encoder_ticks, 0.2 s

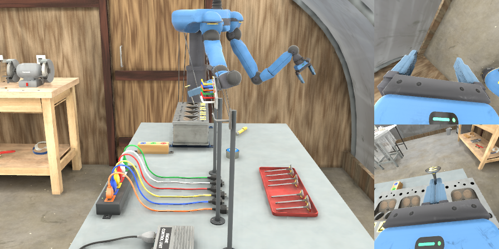R joints 57 55 46 -72 -102 -98, 232 -835 203, -86 -38 -34, -40 92 0, 4. L joints 2 26 111 -16 -107 124, 619 289 143, 47 27 -84, -58 -62 -52, 94. Torso joints 629. Base. Camera 1024 -2489 580, -42 86 -28, 90 44 0
2700,2673,2572,1232,885,937,4,2067,2343,3314,1869,829,3462,94,629,0,0,2048

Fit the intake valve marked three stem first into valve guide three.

2694,2674,2546,1236,888,963,0,2067,2343,3313,1869,830,3462,94,629,0,0,2048
